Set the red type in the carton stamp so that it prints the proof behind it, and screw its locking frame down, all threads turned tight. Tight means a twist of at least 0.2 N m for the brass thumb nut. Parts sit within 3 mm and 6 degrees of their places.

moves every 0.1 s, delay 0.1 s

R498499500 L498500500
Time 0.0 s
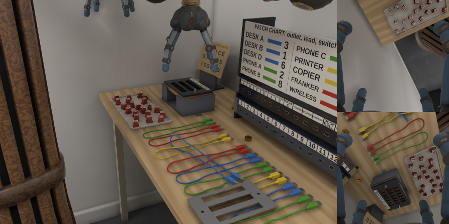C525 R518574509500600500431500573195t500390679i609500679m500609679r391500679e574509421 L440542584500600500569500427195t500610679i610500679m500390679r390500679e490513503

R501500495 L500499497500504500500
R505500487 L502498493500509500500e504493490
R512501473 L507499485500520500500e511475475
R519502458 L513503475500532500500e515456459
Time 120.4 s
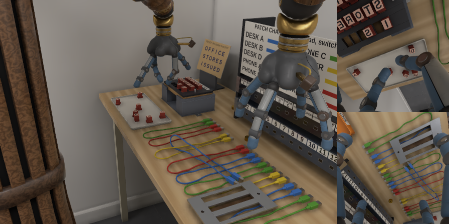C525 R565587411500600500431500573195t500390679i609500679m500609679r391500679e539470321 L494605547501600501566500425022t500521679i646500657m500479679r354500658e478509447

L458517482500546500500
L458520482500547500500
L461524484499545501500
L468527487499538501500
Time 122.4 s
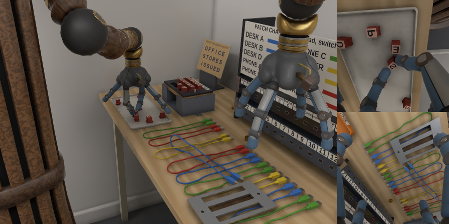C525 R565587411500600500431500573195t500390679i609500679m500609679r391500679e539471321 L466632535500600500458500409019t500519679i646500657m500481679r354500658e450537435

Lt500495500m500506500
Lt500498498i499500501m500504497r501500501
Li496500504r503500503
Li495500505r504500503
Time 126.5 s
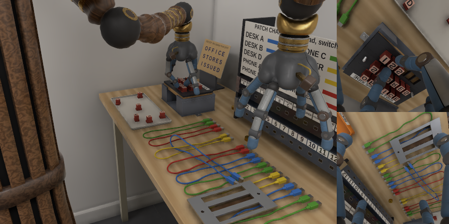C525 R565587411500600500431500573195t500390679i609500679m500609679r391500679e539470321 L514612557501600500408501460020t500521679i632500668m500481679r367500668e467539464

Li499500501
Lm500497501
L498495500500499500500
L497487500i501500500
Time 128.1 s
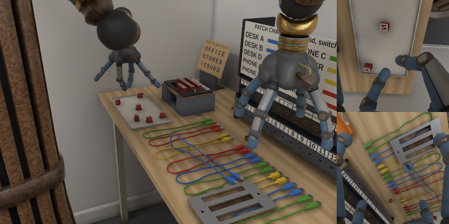C525 R565587411500600500431500573195t500390679i609500679m500609679r391500679e539471321 L450619565501600500478500402022t500521679i643500660m500479679r354500658e465541463

L476520503500488500500
L489516501500495500500
L497510500
hold
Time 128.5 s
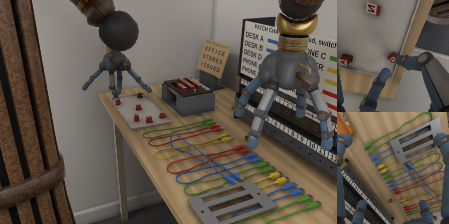C525 R565587411500600500431500573195t500390679i609500679m500609679r391500679e539471321 L444626566501600500489500401022t500521679i643500660m500479679r354500657e465542466

hold
L499499500500500500500
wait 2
L499506501
L498512501500499500500
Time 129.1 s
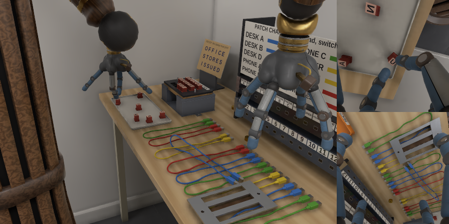C525 R565587411500600500431500573195t500390679i609500679m500609679r391500679e539471321 L444627566500600500489500401022t500521679i643500660m500479679r354500657e465542466

L498512500
L498508500t500497500i503500497m500503500
L499504500t500495500m500505500
Lt500495500m500505500
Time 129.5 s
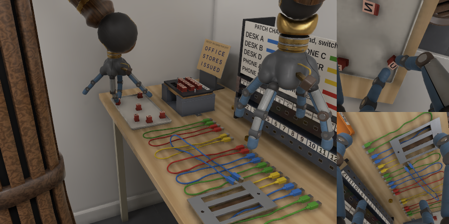C525 R565587411500600500431500573195t500390679i609500679m500609679r391500679e539471321 L444632566500600500490500400019t500519679i643500660m500480679r354500657e464543466

L499500500t500494500m500506500
Lt500498498i503500498m500504497r502500502
Li501500499r505500504
Li499500501m500503497r506500505
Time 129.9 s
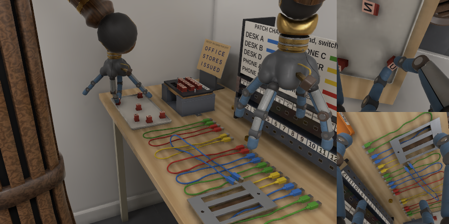C525 R565587411500600500431500573195t500390679i609500679m500609679r391500679e539470321 L444632566500600500490500400014t500517680i643500660m500483680r354500658e464543466

L498500500i497500503r506500505
L498498500
L498492500
L500483500500499500500
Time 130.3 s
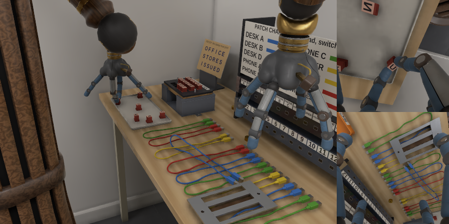C525 R565587411500600500431500573195t500390679i609500679m500609679r391500679e539471321 L444632566500600500490500400015t500517679i641500662m500483679r361500663e464543466

L509471500500494500500r502500501
L519463500500486500500
L532465500500473500500
L542471500500461500500
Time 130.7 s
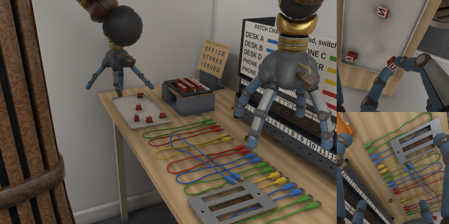C525 R565587411500600500431500573195t500390679i609500679m500609679r391500679e539471321 L450618566500600500506500400015t500517679i641500662m500483679r364500665e474532466

L545477500500457500500
L543481501500458500500
L541484501500459500500
L541486500500460500500
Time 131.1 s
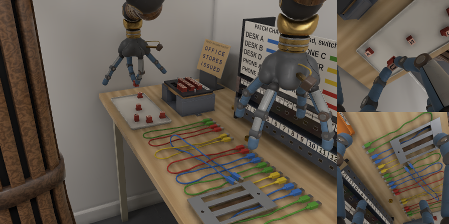C525 R565587411500600500431500573195t500390679i609500679m500609679r391500679e539471321 L467610566500600500558500419015t500517679i641500662m500483679r364500665e485514467

L541487500500461500500
L542489500500461500500
L541491500500462500500
L540492500501463500500
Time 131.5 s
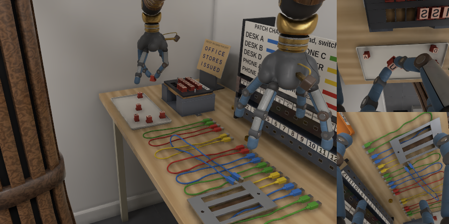C525 R565587411500600500431500573195t500390679i609500679m500609679r391500679e539470321 L486604566500600499594500466015t500517679i641500662m500483679r364500665e492497470

L539494500501463499500
L537497500500464499500e507476510
L530506500500471500500e506483513
L521514500500480500500e502499509
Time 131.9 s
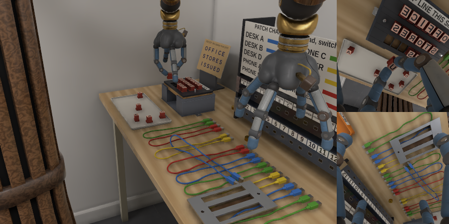C525 R565587411500600500431500573195t500390679i609500679m500609679r391500679e539470321 L503602566500600500598500522015t500517679i641500662m500483679r364500665e495486474

L509516500500489499500e500507506
L502512500
L498506499
L498502499
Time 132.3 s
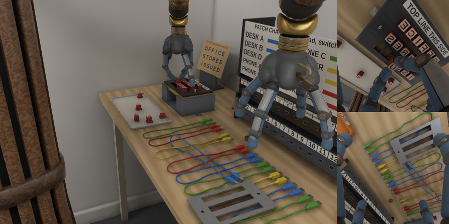C525 R565587411500600500431500573195t500390679i609500679m500609679r391500679e539470321 L510608567500600500591500541015t500517679i641500662m500483679r364500665e496487477

hold
hold
hold
L499500500
L499502500500500501500
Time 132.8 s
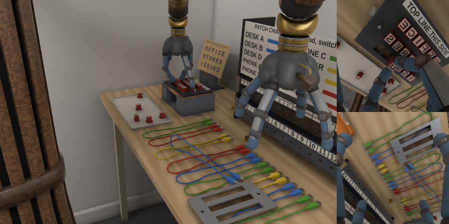C525 R565587411500600500431500573195t500390679i609500679m500609679r391500679e539470321 L510609566500600500592500540015t500517679i641500662m500483679r364500665e496487477

L498505500
L498506500
L498505500
L499503500
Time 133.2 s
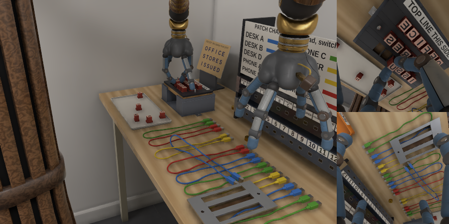C525 R565587411500600500431500573195t500390679i609500679m500609679r391500679e539470321 L510611566499600500592501540015t500517679i641500662m500483679r364500665e496489477

hold
hold
L498499500
hold
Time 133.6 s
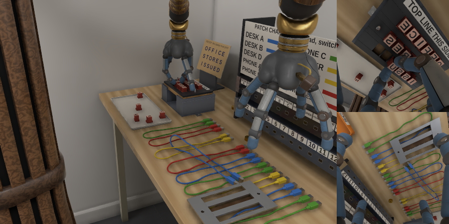C525 R565587411500600500431500573195t500390679i609500679m500609679r391500679e539470321 L510612566499600500592501540015t500517679i641500662m500483679r364500665e495490478

Lm500501499
Lt500499500m500501500
L498500500t500501500m500499500
Lt500502500
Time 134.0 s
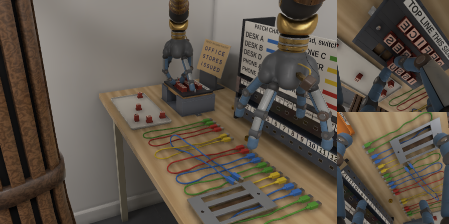C525 R565587411500600500431500573195t500390679i609500679m500609679r391500679e539470321 L510612566499600500592501540016t500517679i641500662m500482679r364500665e496490477

Lt500502500m500498500
Lt500502500m500498500
hold
hold
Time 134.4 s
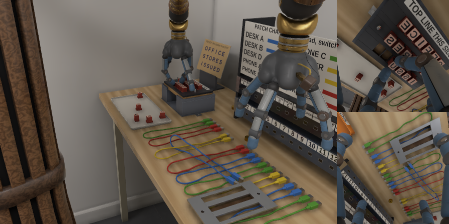C525 R565587411500600500431500573195t500390679i609500679m500609679r391500679e539470321 L509612566499600500592501540019t500519678i641500662m500480679r364500665e495490477

L498497500t500502500
L498490500
L498480499500503499500t500501500
L496464493500515499500i503500498r495500496e501478486
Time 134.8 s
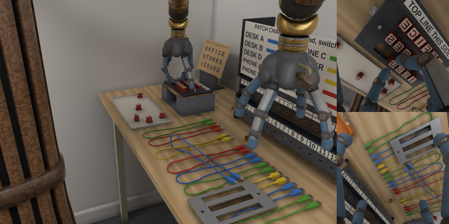C525 R565587411500600500431500573195t500390679i609500679m500609679r391500679e539470321 L509609566499600500592501540022t500521678i641500662m500480679r364500665e496489477

L493452485500527500500i504500496r493500495
L486454473500536500500r493500494
L481465461500542500500i504500496r495500496e488482455
L477485454500545501500i505500496
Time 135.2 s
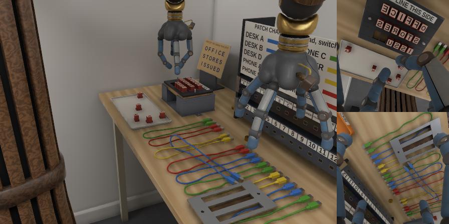C525 R565587411500600500431500573195t500390679i609500679m500609679r391500679e539470321 L505591558501600500600499497022t500521679i641500662m500480679r357500660e494479466

L476506451500546501500
L478528456499547501500i504500496
L482544465499547501500
L487553476500547501500
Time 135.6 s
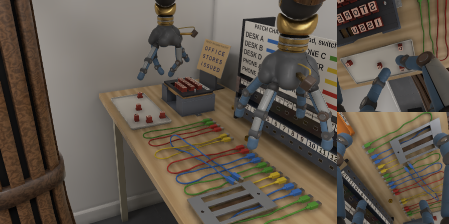C525 R565587411500600500431500573195t500390679i609500679m500609679r391500679e539470321 L497596538500600501574500432022t500521679i645500658m500480679r354500658e485483445

L490556484500547500500e477552488
L494551491499540500500e481547497
L496542496499530499500
L498529499499517499500
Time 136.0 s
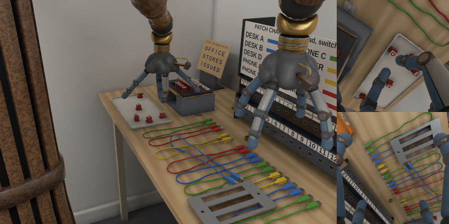C525 R565587411500600500431500573195t500390679i609500679m500609679r391500679e539471321 L494620532499600500518501402022t500521679i646500657m500480679r354500658e475505438

L499517499500506499500
L499508500
hold
L498499500500500500500
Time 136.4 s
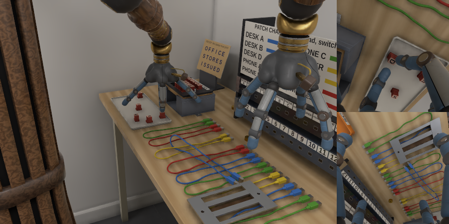C525 R565587411500600500431500573195t500390679i609500679m500609679r391500679e539470321 L493627532500600500508500400022t500521679i646500657m500480679r354500658e472513439

hold
hold
L500507501
L500513501
L499512501
